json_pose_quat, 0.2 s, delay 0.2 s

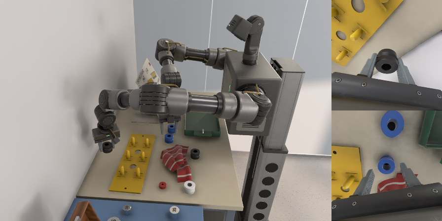R 402 -3 62, 0 0 -100, -97 -26 0, 62. L 674 199 96, 13 -23 -97, 86 50 0, 45. Base. Camera 328 1139 838, 7 -87 -49, -100 -8 0
{"right": {"position": [0.402, -0.003, 0.062], "rotation": [0.002, -0.794, 0.608, 0.001], "gripper": 0.062}, "left": {"position": [0.674, 0.199, 0.096], "rotation": [0.113, 0.495, 0.859, -0.066], "gripper": 0.045}, "base": [0.000, 0.000, 0.000]}

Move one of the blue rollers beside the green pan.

{"right": {"position": [0.403, -0.004, 0.016], "rotation": [0.001, -0.794, 0.608, 0.001]}, "left": {"gripper": 0.036}}
